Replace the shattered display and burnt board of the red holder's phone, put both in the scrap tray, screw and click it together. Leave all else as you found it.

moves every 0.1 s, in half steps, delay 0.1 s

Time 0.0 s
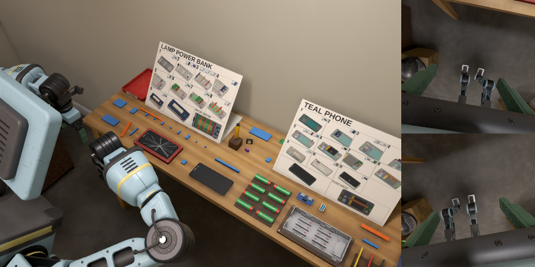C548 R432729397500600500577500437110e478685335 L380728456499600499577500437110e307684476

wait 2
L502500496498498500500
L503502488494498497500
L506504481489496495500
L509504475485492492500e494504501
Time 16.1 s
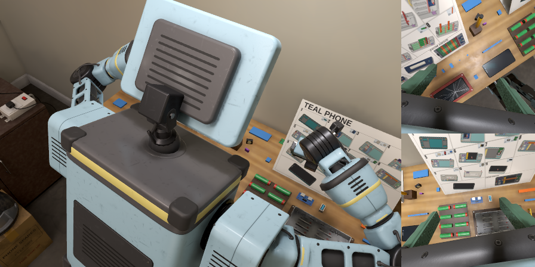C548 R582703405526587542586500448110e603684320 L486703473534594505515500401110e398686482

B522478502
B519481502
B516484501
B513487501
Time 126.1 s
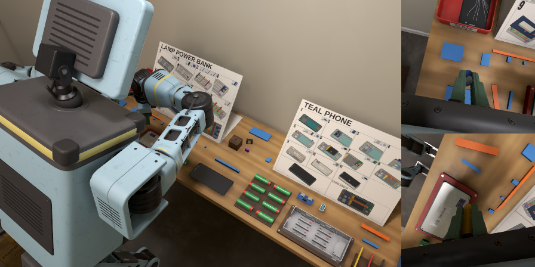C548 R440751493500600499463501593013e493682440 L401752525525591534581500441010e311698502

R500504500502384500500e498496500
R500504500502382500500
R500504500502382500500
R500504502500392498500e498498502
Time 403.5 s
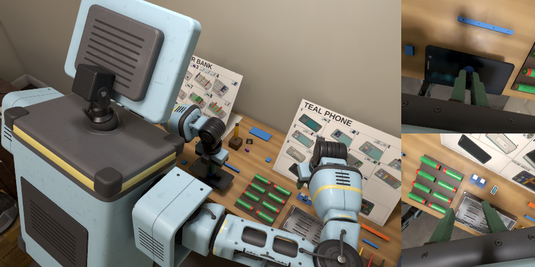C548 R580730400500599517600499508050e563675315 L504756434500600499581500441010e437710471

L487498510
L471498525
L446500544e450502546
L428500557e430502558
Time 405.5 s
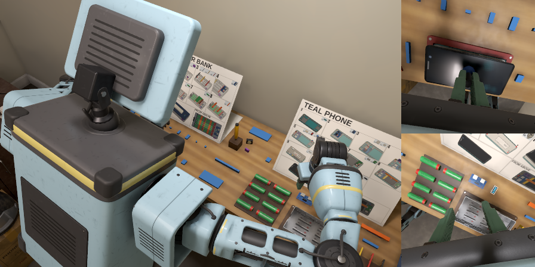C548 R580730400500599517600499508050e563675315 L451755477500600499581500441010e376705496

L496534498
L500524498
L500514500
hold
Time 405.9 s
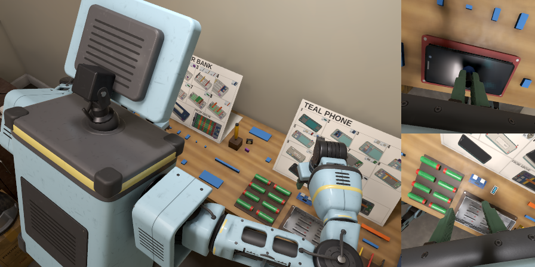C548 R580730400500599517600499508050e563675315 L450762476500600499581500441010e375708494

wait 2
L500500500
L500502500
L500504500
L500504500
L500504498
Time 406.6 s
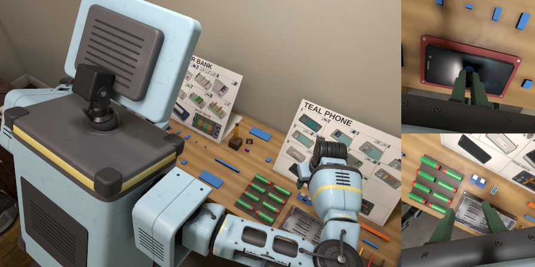C548 R580730400500599517600499508050e563675315 L450763476500600499581500441010e375708494

L500504500
hold
L500502500
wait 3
L500500500500500500530
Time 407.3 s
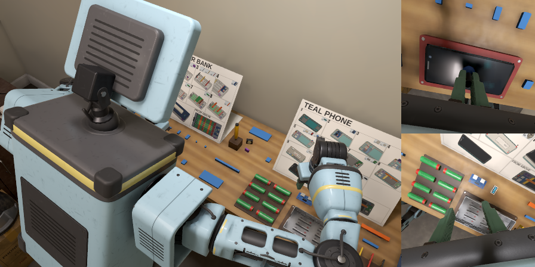C548 R580730400500599517600499508050e563675315 L450763476500600499581500441010e375709494

hold
hold
hold
L500502500
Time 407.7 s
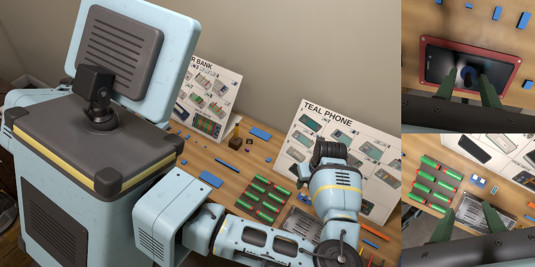C548 R580730400500599517600499508050e563675315 L450763476500600499581500441040e375709494

L500508500
L500516500
L500518500
L500516500
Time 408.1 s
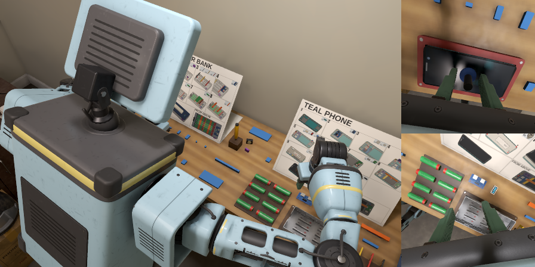C548 R580730400500599517600499508050e563675315 L450766476500600499581500441040e375710494

L498512500
L498516500
L496520499500500500500
L496524499
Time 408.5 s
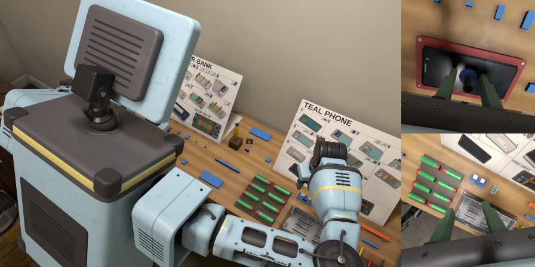C548 R580730400500599517600499508050e563675315 L450766476500600500581500441040e375710493

L496526501
L496526501
L496528501
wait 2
L496514499
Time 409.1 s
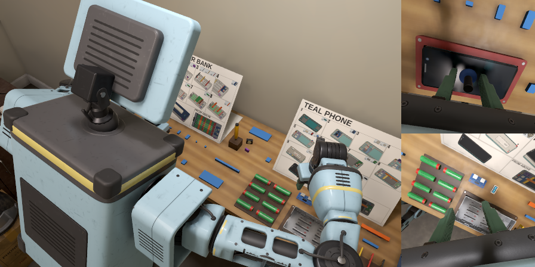C548 R580730400500599517600499508050e563675315 L450766476500600500581500441040e375710493

L498502500
L500490500e501490506
L500480500
L500482498
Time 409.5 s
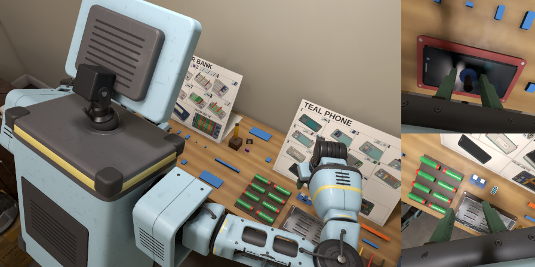C548 R580730400500599517600499508050e563675315 L450764476500600499581500441040e375709494

hold
hold
L502502500500500500460
hold
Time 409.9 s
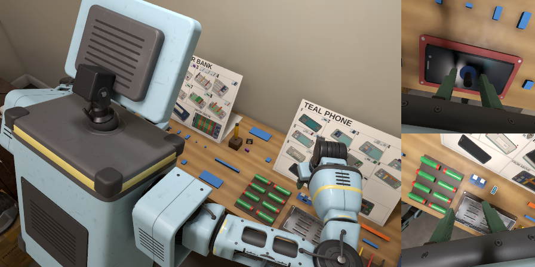C548 R580730400500599517600499508050e563675315 L450763476500600499581500441040e375708494

L500500500
hold
hold
hold
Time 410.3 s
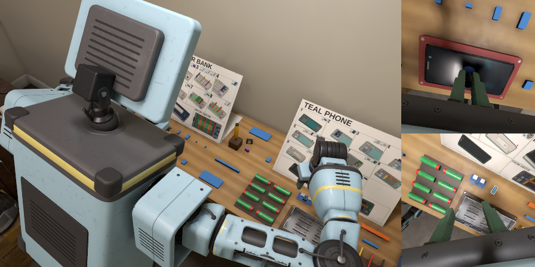C548 R580730400500599517600499508050e563675315 L450763476500600499581500441011e375708494

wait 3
L500498500
hold
L500496500
L500496500
L500496500
hold
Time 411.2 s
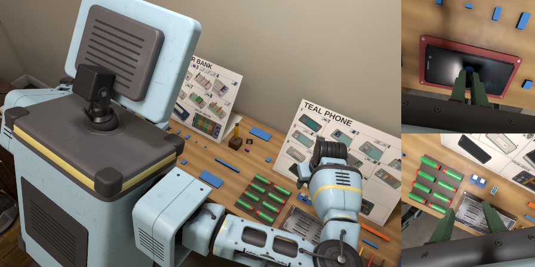C548 R580730400500599517600499508050e563675315 L450763476500600499581500441010e375708495

hold
hold
L500504500
L498510500
hold
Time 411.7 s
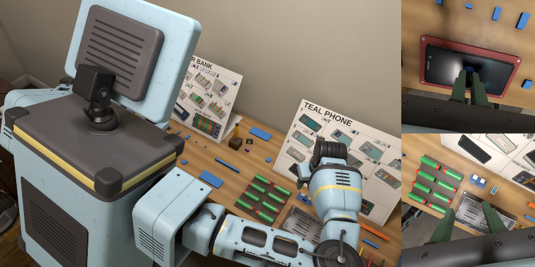C548 R580730400500599517600499508050e563675315 L450763476500600499581500441010e375708494

hold
L498504502493500493500
L498502502488500484500
L498502502487500478500
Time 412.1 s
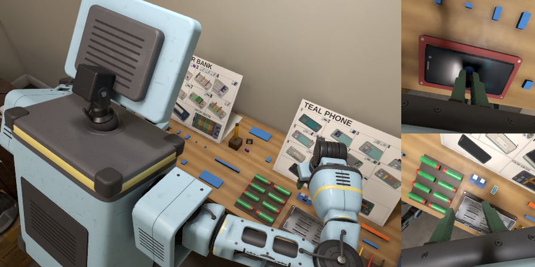C548 R580730400500599517600499508050e563675315 L450763476502600498581497441010e374708494

L498500502485500478500
L496502503483500478500
L498502504485500478500
L498500502492500487500
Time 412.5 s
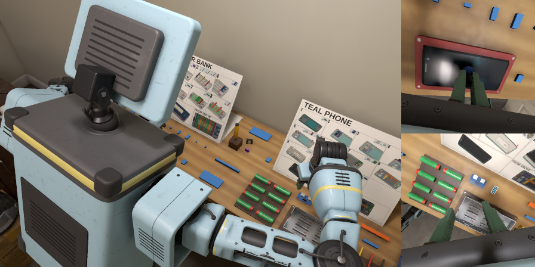C548 R580730400500599517600499508050e563675315 L449763477516598487579479443010e364708493

hold
hold
L500496500
L500490500
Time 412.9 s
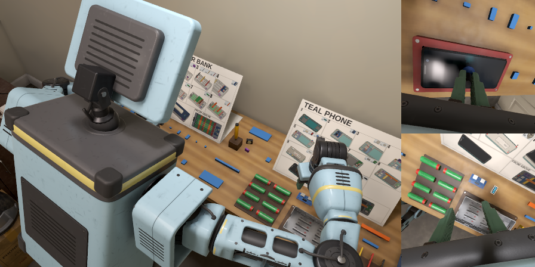C548 R580730400500599517600499508050e563675315 L449762477522596484578473444010e360707492

L502486500505500507500
L502484498512500518500
L509480493519500529500
L524474487524500535500
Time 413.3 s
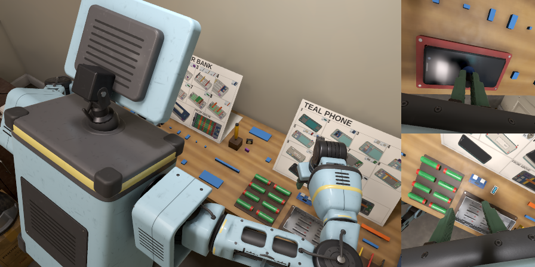C548 R580730400500599517600499508050e563675315 L449759477514598489580483442010e368707494

L556480473517500524500e620500511
L588490459507500509500e619506497
L601496452e617510485
L603496451
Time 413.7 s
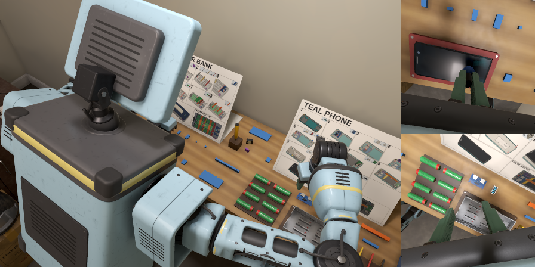C548 R580730400500599517600499508050e563675315 L461756471500600499581500441010e388707495

L603498451
L603500453
L590514457
L573532463
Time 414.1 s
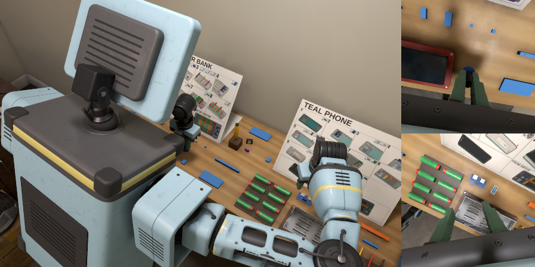C548 R580730400500599517600499508050e563675315 L485756460499600499581500441010e416709486

L545542476
L520540488
L504524499
L500510500500500500500
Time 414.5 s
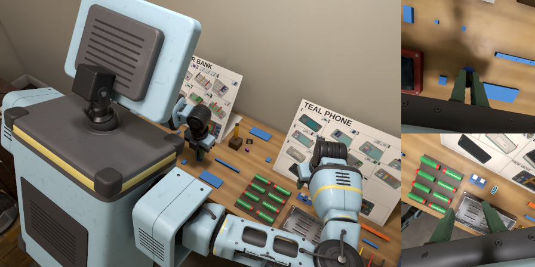C548 R580730400500599517600499508050e563675315 L494764455500600499581500441010e421713482

L500502500
hold
hold
L500508500e500498502
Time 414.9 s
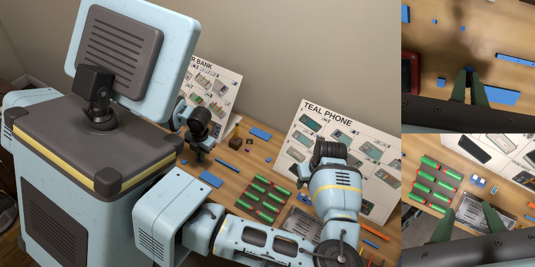C548 R580730400500599517600499508050e563675315 L494764455500600499581500441010e421713481

L500516500e500500502
L500518500
L500514500
L500508500
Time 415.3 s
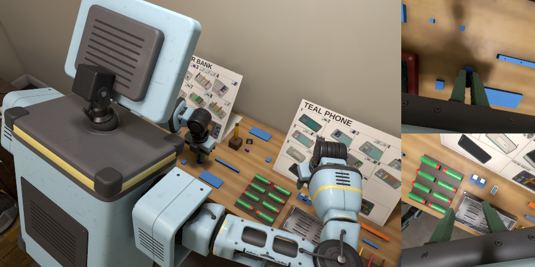C548 R580730400500599517600499508050e563675315 L494767455500600499581500441010e421713481

hold
hold
L500502500
L500504500
hold
hold
L500500500
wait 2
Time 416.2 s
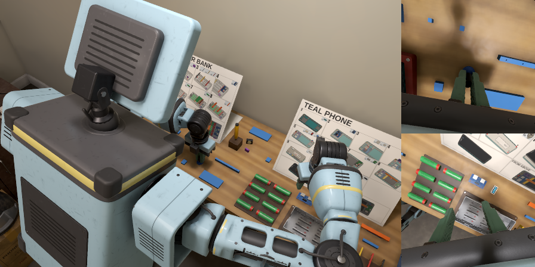C548 R580730400500599517600499508050e563675315 L494768455500600499581500441010e421713481

hold
R485504510502504500500 L500500500500500500530
R467508522502510498500
R443514535504518497500
R424520547506524497500
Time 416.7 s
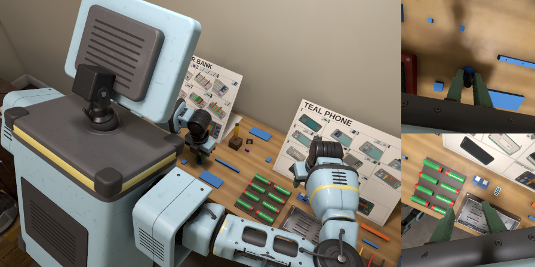C548 R577731402501598518600498504050e563675316 L494768455500600499581500441026e421713481

R412522555508526497500
R406524559508528497500 L500498500
R404524560510528497500e514518566 L500484500
R404526560510528497500e514518578 L498464502
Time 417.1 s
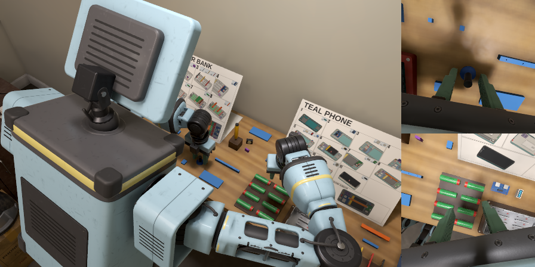C548 R556736415509597523598495482050e566680328 L494768455500600499581500441040e421713481

R404524558512530498500 L490436503
R404526558512530498500 L473420509
R404522560512528500500 L441426521
R402526560512528500500 L409452533500500500540e419476548
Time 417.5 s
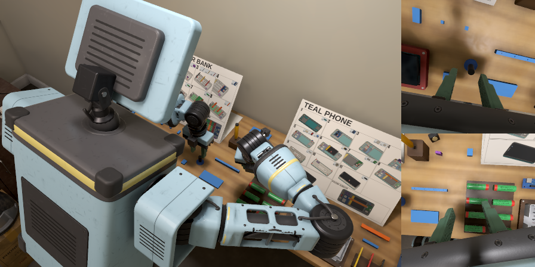C548 R536741428518594529592495461050e567687349 L490753457500600500581500441040e417708487

R404526560512530500500 L392466541500500500540e400462556
R405528563512528500500 L390470541500500502540e395460549
R409532563508518499500 L390470539498500502540e391472535
R411536563 L390468539498500502533e386476524
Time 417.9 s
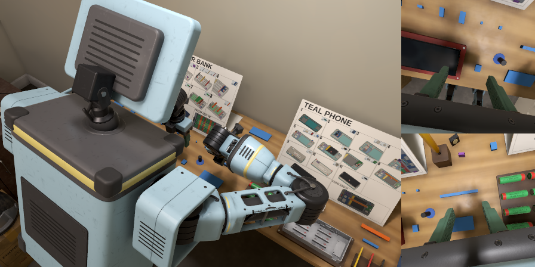C548 R518746439524591533583498445050e562694369 L470747464500600500581500441077e401702495

R418538560502502500500 L390470539e383474515
R426536557 L390470539e382470507
R442528543 L395472537e383468497
R462518529 L405474534e390466490
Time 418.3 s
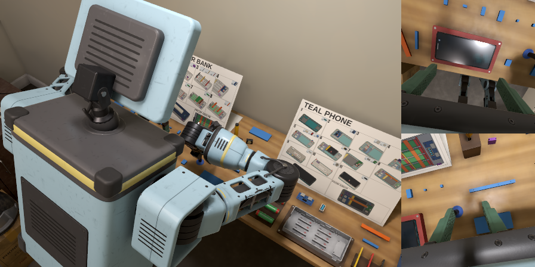C548 R499755454526591533581498442050e547703392 L444739473500600499581499441110e369695499

R482510516 L426480527
L451486518
L477492509
hold
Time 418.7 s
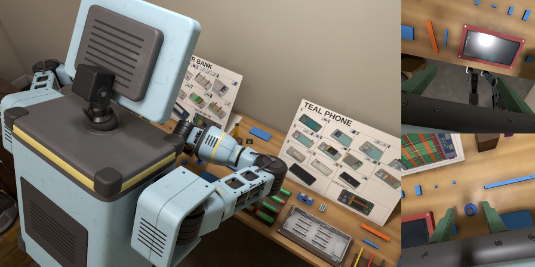C548 R495757457526591534581499442050e545704394 L430735478500600499581499441110e356690496

hold
hold
R500512500
R500526502
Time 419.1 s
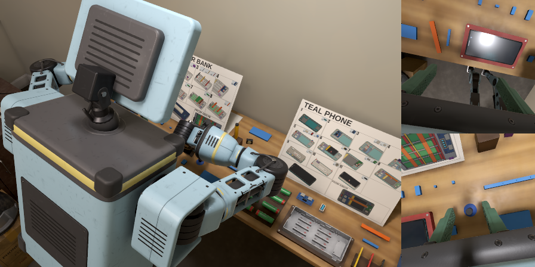C548 R495757457526591534581499442050e545705394 L430735478500600499581500441110e356690496

R498536502
R498538500500500500484
R500536500e497510496
R500530500
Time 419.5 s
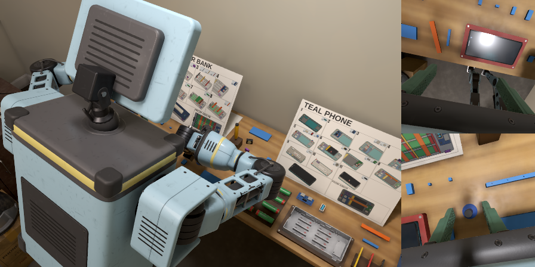C548 R495765457526591533581499442044e544708393 L430735478500600499581500441110e356690496

R500516500
hold
hold
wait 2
R500500500500500500466
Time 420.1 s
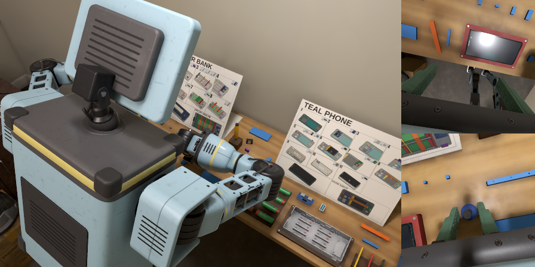C548 R495767457526591534581499442034e543709392 L430735478500600499581500441110e356690496

hold
hold
hold
hold
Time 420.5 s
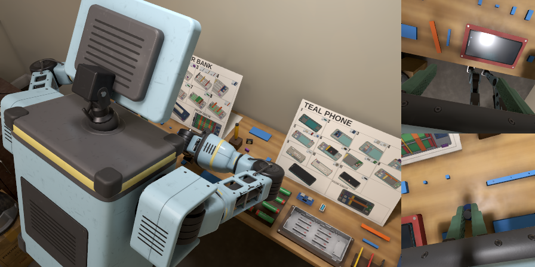C548 R495767457526591534581499442012e543709392 L430735478500600499581500441110e356690496

hold
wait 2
R500482500
R502460500
R507436493
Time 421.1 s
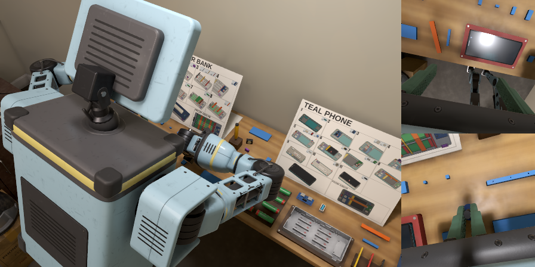C548 R495766457526591534581499442010e543709393 L430735478500600499581500441110e356690496

R517422480e527460491
R538432454500500500500e547460464
R559454431e559468431
R573470417e564474405
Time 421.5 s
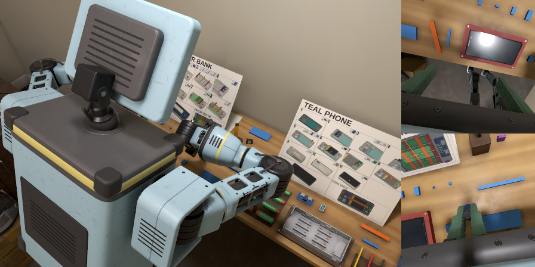C548 R501751450525591534582499442010e553700385 L430735478500600499581500441110e356690496

R575476415e560472395
R575482415e551472385
R577484417e542468376
R579486419e533466367
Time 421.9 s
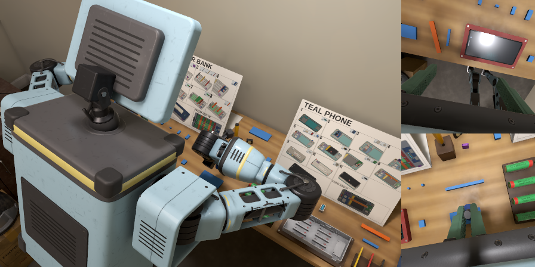C548 R517746432525591534582499442010e564694360 L430735478500600499581500441110e356690496

R583490420500500498500e520464361
R582494422e508462358
R584498422e492460358
R584498424e479460362
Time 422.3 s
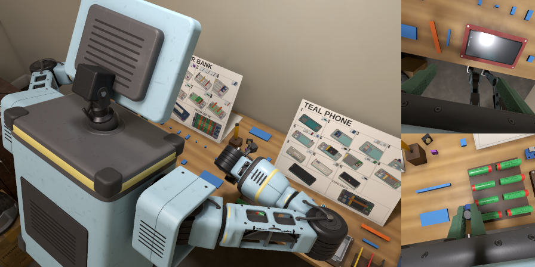C548 R535744415525590534582499442010e566685330 L430735478500600499581500441110e356690496

R584498422e466456367
R586498422
R586496422
R586498422
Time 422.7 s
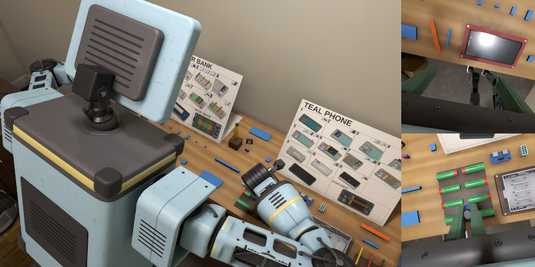C548 R553744398525591534582499442010e557676303 L430735478500600499581500441110e356690496

R584498424500500498500
R582498428e450472433
R573498435e458480450
R557498451e470486466
